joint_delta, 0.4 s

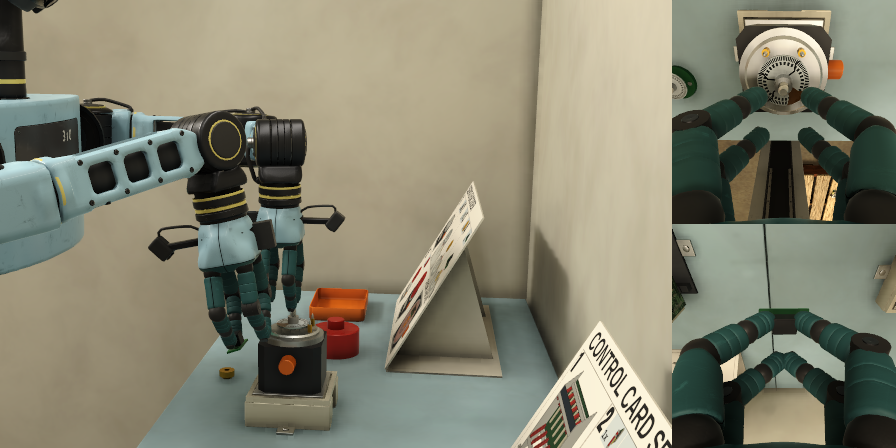R joints 82 63 -73 118 -99 93 141, 464 -240 201, 20 0 -98, -4 100 -1, 12, tips 19 -13 130, 19 15 130, -19 5 130, -19 -5 130. L joints 88 17 -85 91 -92 95 -14, 453 4 174, 0 0 -100, 3 -100 0, 24, tips 19 20 131, 19 -20 131, -19 -20 131, -19 20 131. Torso joints 748. Base. Camera 693 -1187 513, -13 97 -19, 99 14 1

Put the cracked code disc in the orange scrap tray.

R500500500500500500500488t500516493i496475487m500478486r500522486 L477502481503477475500493t500499501i500501500m500501500r500499500 B500500500
